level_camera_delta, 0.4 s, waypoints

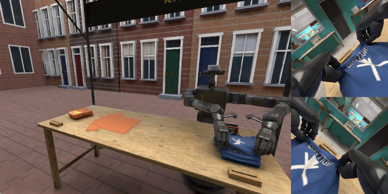R 467 452 710, -5 97 -26, -25 -26 -93, 0, tips 15 52 119, 21 60 126, 3 58 125, -13 53 121, -28 55 109. L 610 451 642, -26 96 -14, 67 28 69, 0, tips 20 -45 122, 20 -60 127, 3 -55 125, -12 -48 120, -28 -52 109. Base. Camera 545, 0 22 98, 100 0 0

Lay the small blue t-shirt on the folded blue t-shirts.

R497497494500500500522t500474505i500502499m501505500r500508500l500508500 L497497494500500500517t494515502i501500498m501494500r500488501l501490500 B500500500
